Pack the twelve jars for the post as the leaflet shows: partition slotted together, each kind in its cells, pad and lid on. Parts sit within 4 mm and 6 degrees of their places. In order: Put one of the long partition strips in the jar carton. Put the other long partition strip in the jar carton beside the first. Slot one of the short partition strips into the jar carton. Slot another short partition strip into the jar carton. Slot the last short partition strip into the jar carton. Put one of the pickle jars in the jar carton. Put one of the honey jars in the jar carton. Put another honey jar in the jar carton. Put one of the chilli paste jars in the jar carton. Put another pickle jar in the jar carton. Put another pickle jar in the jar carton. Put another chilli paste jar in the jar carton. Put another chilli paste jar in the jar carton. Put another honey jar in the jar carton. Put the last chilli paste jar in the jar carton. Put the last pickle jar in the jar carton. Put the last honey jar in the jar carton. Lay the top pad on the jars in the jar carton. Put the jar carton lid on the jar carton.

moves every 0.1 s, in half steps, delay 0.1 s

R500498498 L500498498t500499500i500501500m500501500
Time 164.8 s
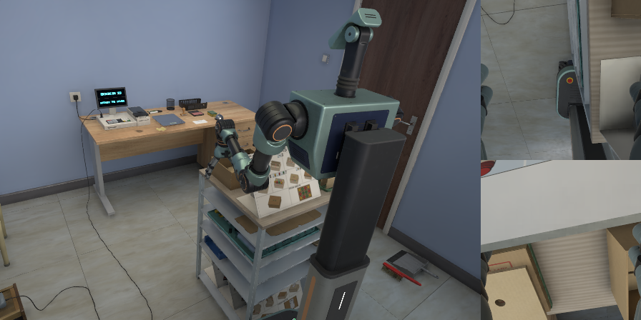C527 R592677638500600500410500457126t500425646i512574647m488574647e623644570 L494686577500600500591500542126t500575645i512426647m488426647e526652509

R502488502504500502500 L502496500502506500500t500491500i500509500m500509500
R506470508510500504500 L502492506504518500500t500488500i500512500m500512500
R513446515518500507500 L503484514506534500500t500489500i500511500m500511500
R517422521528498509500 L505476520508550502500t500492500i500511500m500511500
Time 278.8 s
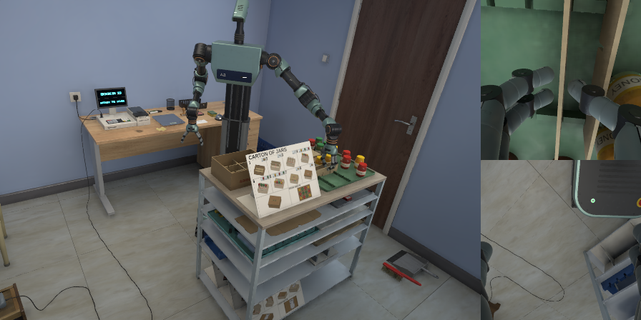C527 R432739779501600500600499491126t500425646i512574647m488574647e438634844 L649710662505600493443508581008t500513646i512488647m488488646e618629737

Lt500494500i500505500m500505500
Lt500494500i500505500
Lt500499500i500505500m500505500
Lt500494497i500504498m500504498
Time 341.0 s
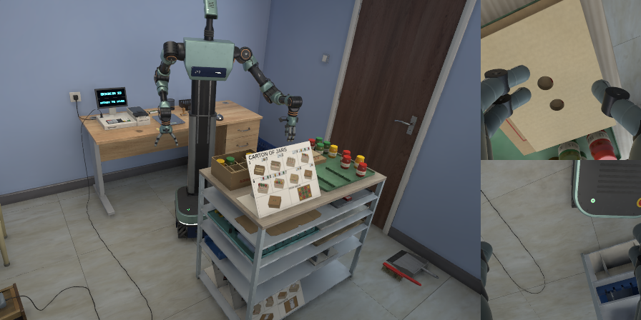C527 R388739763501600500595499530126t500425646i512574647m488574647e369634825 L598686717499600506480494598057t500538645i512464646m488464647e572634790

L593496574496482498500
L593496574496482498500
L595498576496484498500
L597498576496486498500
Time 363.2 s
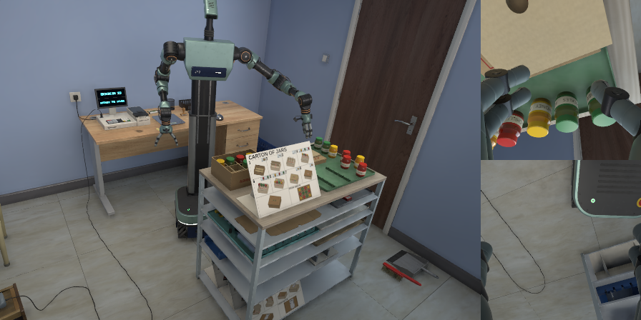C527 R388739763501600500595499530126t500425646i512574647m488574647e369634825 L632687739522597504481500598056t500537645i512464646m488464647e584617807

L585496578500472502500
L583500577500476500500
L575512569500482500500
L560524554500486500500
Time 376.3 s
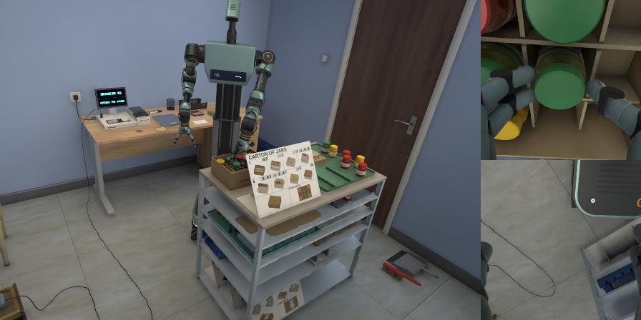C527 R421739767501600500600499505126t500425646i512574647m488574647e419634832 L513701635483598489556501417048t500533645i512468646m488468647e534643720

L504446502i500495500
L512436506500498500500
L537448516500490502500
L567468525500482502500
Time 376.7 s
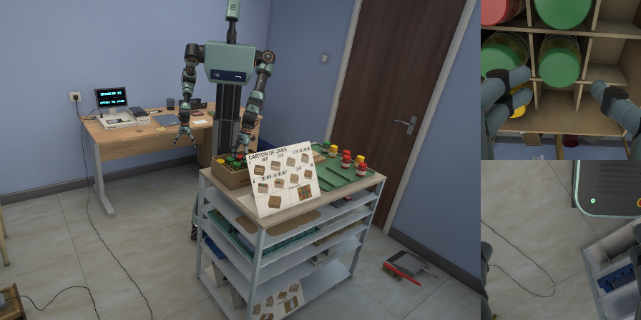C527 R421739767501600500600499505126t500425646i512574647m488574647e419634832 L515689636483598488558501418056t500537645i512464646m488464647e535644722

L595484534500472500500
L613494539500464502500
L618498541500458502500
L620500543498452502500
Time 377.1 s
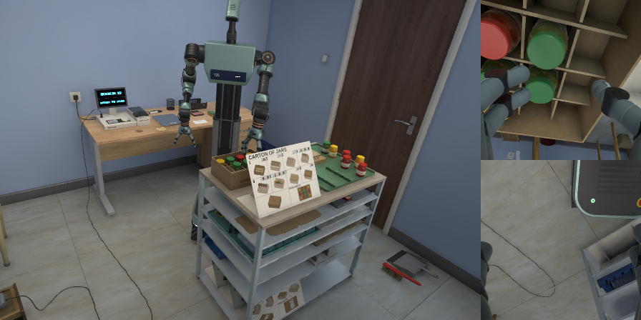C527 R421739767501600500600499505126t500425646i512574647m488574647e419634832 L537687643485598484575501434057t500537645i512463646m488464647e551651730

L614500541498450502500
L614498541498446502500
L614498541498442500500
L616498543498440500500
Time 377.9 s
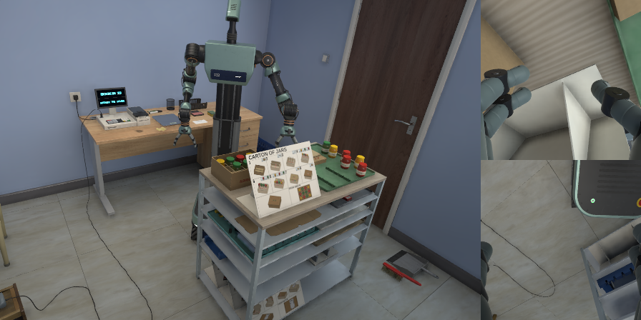C527 R421739767501600500600499505126t500425646i512574647m488574647e418634832 L588687660503597474599501515057t500537645i512463646m488464647e597644754

L614500541498434498500
L613500539498434498500
L613498539496434498500
L613498539496436498500
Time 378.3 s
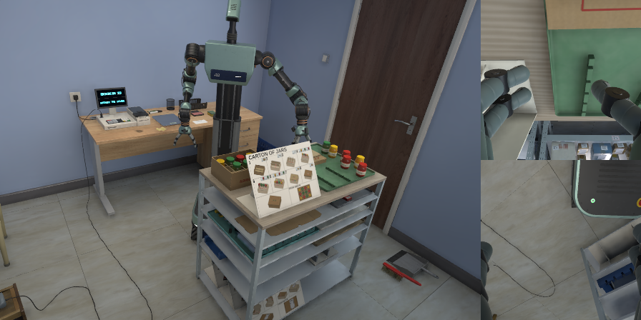C527 R421739767501600500600499505126t500425646i512574647m488574647e419634832 L614687669517596477579501561057t500537645i512463646m488464647e614629762

L615498539498436498500
L611498537500440496500
L615498539500440496500
L615498539498444496500
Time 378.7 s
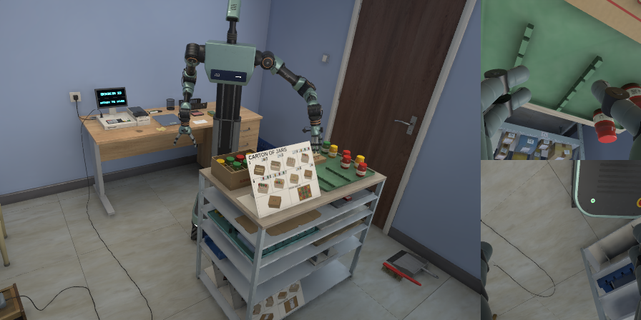C527 R421739767501600500600499505126t500425646i512574647m488574647e419634832 L639687677528595487542500591057t500537645i512463646m488464647e622617763

L613496537498448496500
L617496539500450496500
L613496539500456496500
L615500537500460496500
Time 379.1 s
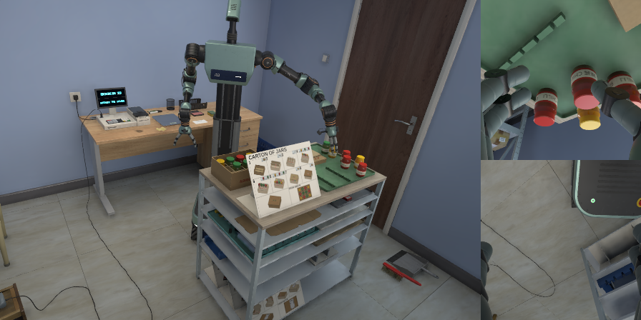C527 R421739767501600500600499505126t500425646i512574647m488574647e419634832 L665687686533595498505500600057t500537645i512463646m488464647e623614760

L601512532500468496500
L577528527500476498500
L545538518500488498500
L518540507500496498500
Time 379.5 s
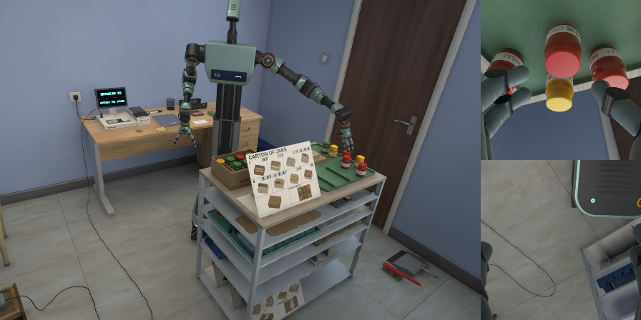C527 R421739767501600500600499505126t500425646i512574647m488574647e418634832 L686691693533594506482500598057t500537645i512463646m488464647e619618750

L502524500
hold
hold
hold
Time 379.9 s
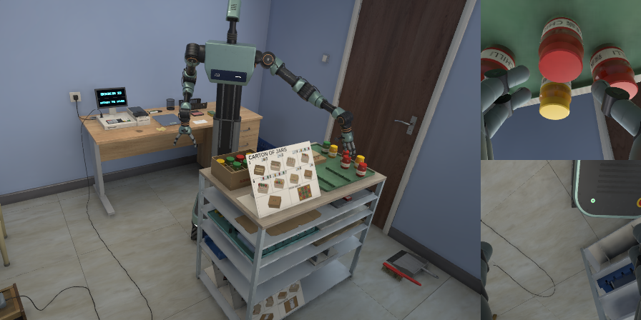C527 R421739767501600500600499505126t500425646i512574647m488574647e418634832 L687696693533594506481500598057t500537645i512463646m488464647e617620748

L498498502
hold
L498506500t500498500i500501500m500502500
L496524500502500498500t500494500i500504500m500505500
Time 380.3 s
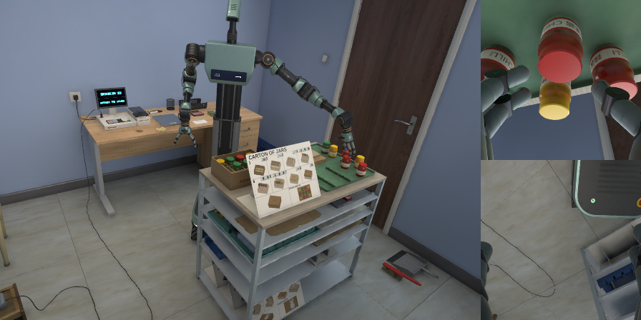C527 R421739767501600500600499505126t500425646i512574647m488574647e419634832 L687696693534594506482500598057t500537645i512463646m488464647e617620747

L494536502t500499500i500501500m500501500
L494532500502502500500t500492499i500507499m500507499
L498520500t500497500i500503500m500504500
L498508500t500496500i500510500m500505500
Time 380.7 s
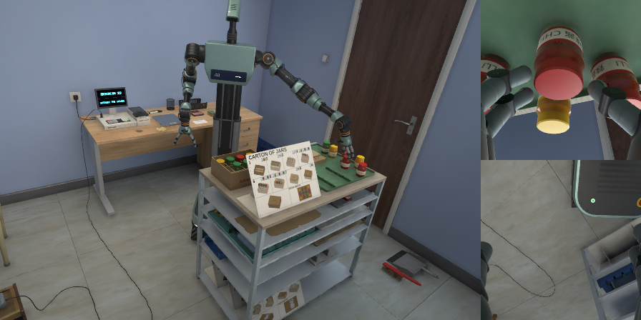C527 R421739767501600500600499505126t500425646i512574647m488574647e419634832 L686703693533594507482499598047t500532645i512468646m488469646e613623742

Lt500496501i500504501m500504501
Lt500499500i500504500m500505500
Lt500495499i500504499m500504499
Lt500484495i500512496m500512496
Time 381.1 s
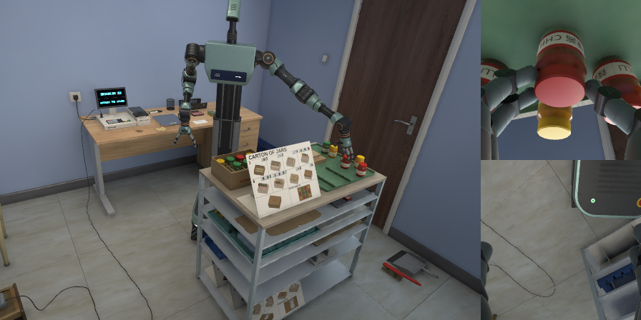C527 R421739767501600500600499505126t500425646i512574647m488574647e419634832 L686704693534594507482499598040t500529645i512472646m488472647e613623742

Lt500474491i500519494m500519494
Lt500474490i500520494m500520494
L498488502t500474490i500520494m500520494
L498474502t500475491
L500452502
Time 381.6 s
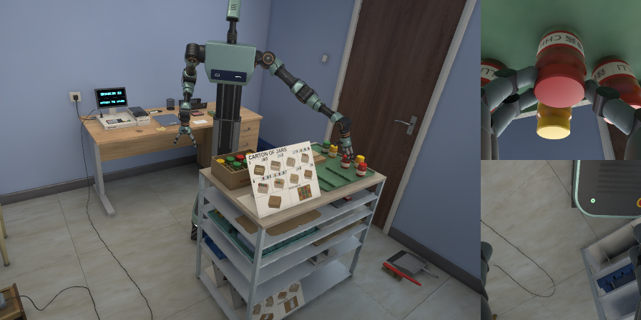C527 R421739767501600500600499505126t500425646i512574647m488574647e418634832 L686702693534594507482499598039t500528645i512472646m488473646e614622744

L498430502t500476492i500520495
L492412500498500500500
L484402497498502500500
L462412488500510500500t500477492i500519495m500519495
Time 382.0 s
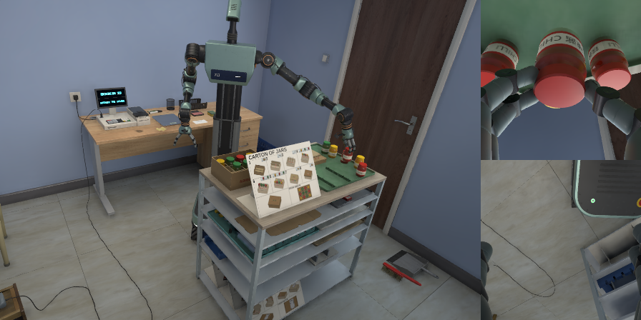C527 R421739767501600500600499505126t500425646i512574647m488574647e418634832 L685685693534594506483500599039t500528645i512472646m488473646e621615754

L431430477500518500500m500518495
L405458470500526502500
L389478463500534502500t500478493i500518495
L383490461500542502500
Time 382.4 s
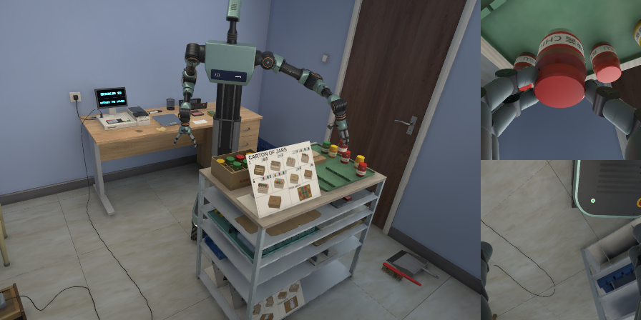C527 R421739767501600500600499505126t500425646i512574647m488574647e418634832 L667675686535594500502500600039t500528645i512472646m488473646e627603761

L383496461500546502500
L387496461500548502500
L385496461500550502500
L387496463500552500500
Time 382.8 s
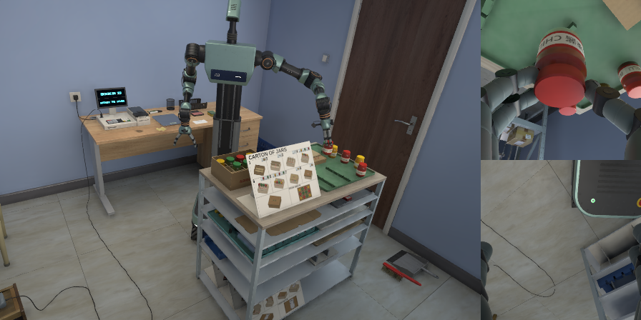C527 R421739767501600500600499505126t500425646i512574647m488574647e419634832 L642675677532594488537499593039t500528645i512472646m488473646e626607763

L385496463500556500500
L387496463500560500500t500479493m500517495
L385496461500562500500
L387496461498562502500
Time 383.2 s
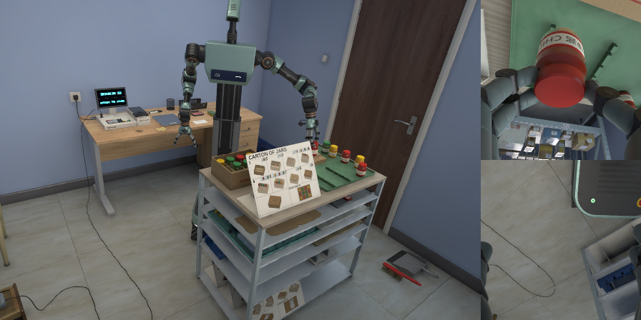C527 R421739767501600500600499505126t500425646i512574647m488574647e419634832 L617675669524594475574499568039t500528645i512472646m488473646e618623761

L389496461498562502500
L387498461500564500500
L387498461500564500500
L385496461500566500500
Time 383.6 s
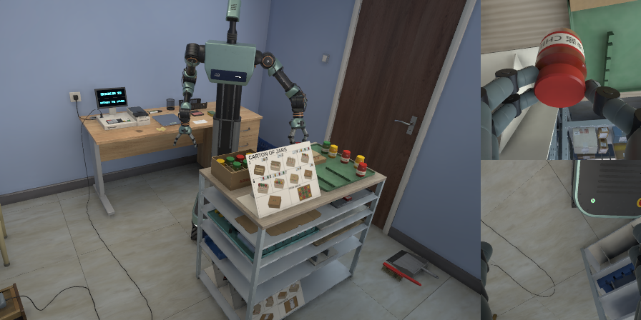C527 R421739767501600500600499505126t500425646i512574647m488574647e419634832 L593675659509594467597500526039t500528645i512472646m488473646e602640754

L391496462498562500500
L389496461498562500500
L389496463500562500500
L389496461500562500500
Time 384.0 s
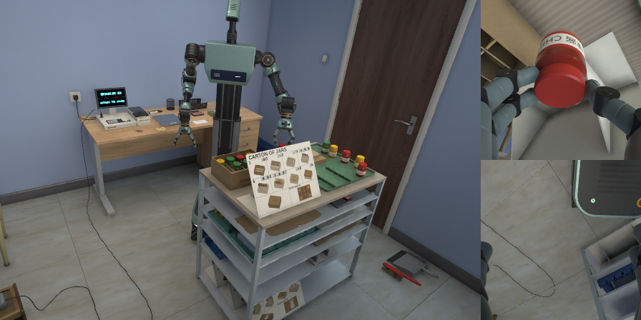C527 R421739767501600500600499505126t500425646i512574647m488574647e419634832 L569675651493594466598500479039t500528645i512472646m488473646e581650743

L388496459498562500500
L387496461498558500500
L389496461500556500500
L389496461500554500500
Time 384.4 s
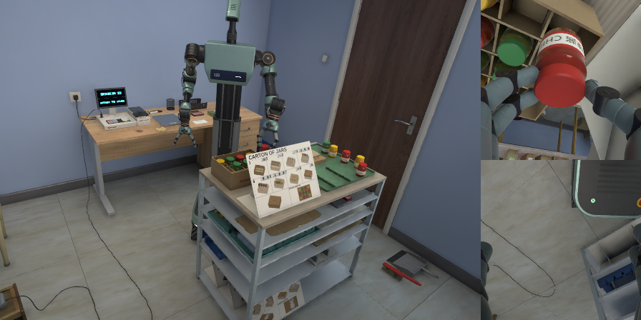C527 R421739767501600500600499505126t500425646i512574647m488574647e419634832 L544675642479594473579500439039t500528645i512472646m488473646e559651731

L389496461498550500500
L391496462498546500500
L391494462500544500500
L395496464500538500500
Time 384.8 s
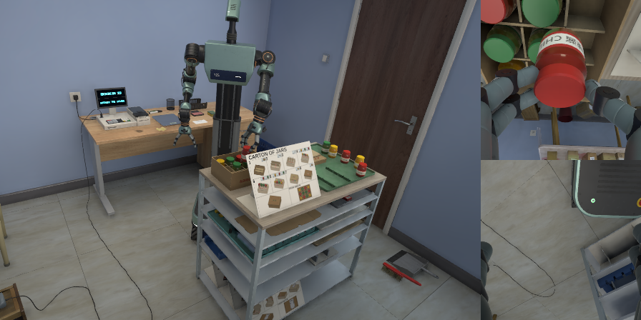C527 R421739767501600500600499505126t500425646i512574647m488574647e419634832 L519675633471594482552500414039t500528645i512472646m488473646e541643719

L401496466498532502500
L419496473498524502500
L445494482498516500500
L468494491500508500500
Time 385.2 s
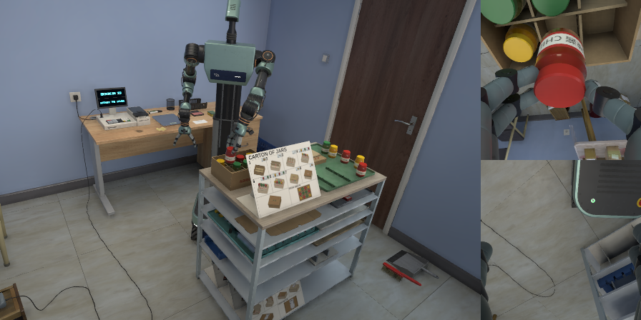C527 R421739767501600500600499505126t500425646i512574647m488574647e419634832 L501675626468594488534500406039t500528645i512472646m488473646e532633711

L488496498
L500496502
L502496502498500502500
L502496502
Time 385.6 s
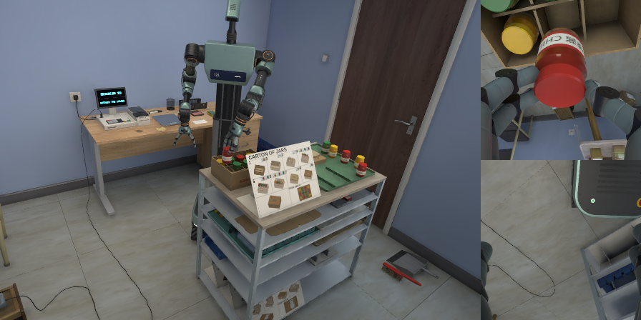C527 R421739767501600500600499505126t500425646i512574647m488574647e419634832 L499675625467594489533500406039t500528645i512472646m488473646e531632710

L502496502500500500500
hold
hold
L504508504500500498500
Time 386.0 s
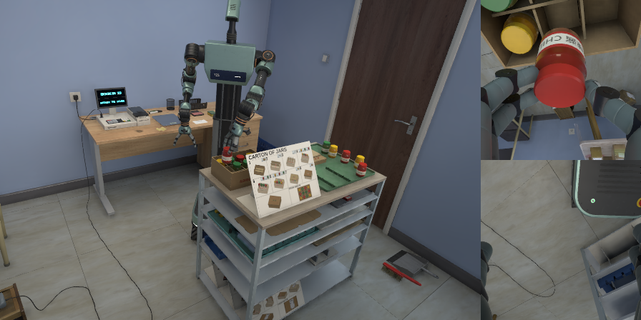C527 R421739767501600500600499505126t500425646i512574647m488574647e419634832 L499675625467594489533500406039t500528645i512472646m488473646e531632710

L504522504502500496500
L502538504502500496500
L502550502
L502562504
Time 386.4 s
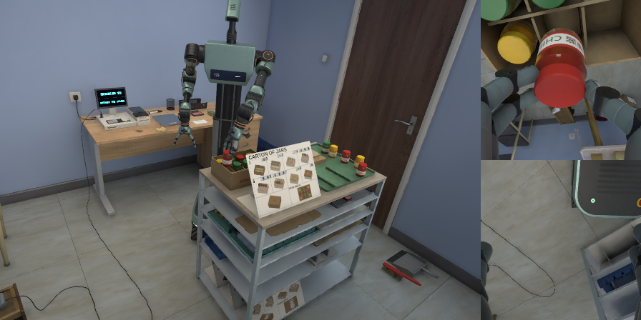C527 R421739767501600500600499505126t500425646i512574647m488574647e419634832 L499684626470595490533500405039t500528645i512472646m488473646e531632710

L502564504
L504562502
L504554502
L502542502
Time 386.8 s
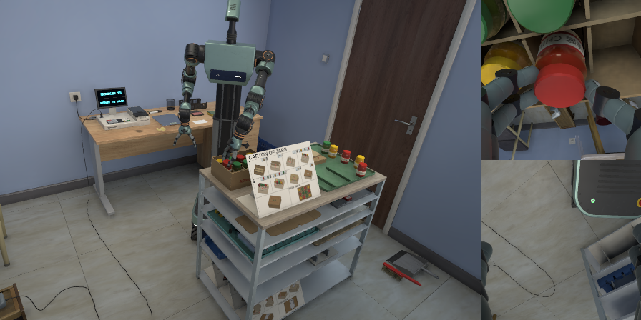C527 R421739767501600500600499505126t500425646i512574647m488574647e419634832 L500698626470595490533501405039t500528645i512472646m488473646e533631709

L500528502t500484495i500514496m500513497
L500510502t500494499i500505499m500504499
Lt500501500i500499500m500499500
Lt500502500i500498500m500498500
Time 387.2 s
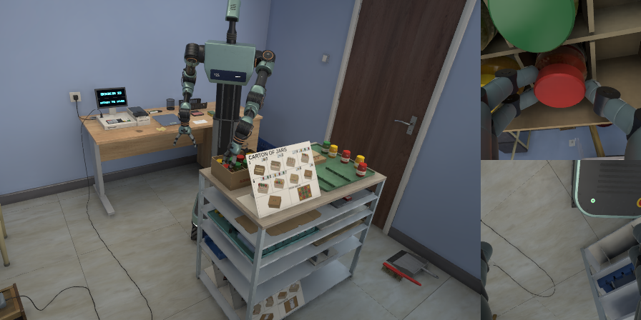C527 R421739767501600500600499505126t500425646i512574647m488574647e419634832 L499702626470595489533500405041t500530645i512472646m488472647e533630708

Lt500503500i500497500m500497500
hold
hold
Lt500500499
Lt500499500
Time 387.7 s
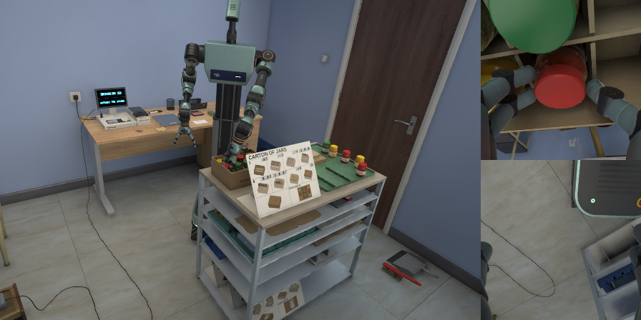C527 R421739767501600500600499505126t500425646i512574647m488574647e419634832 L499702626470595490533500405046t500532645i512469646m488470647e533631708

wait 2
L502484502m500498500
L500466502t500504500i500496500m500494500
L500446502t500506500i500495500m500494500
L502436502
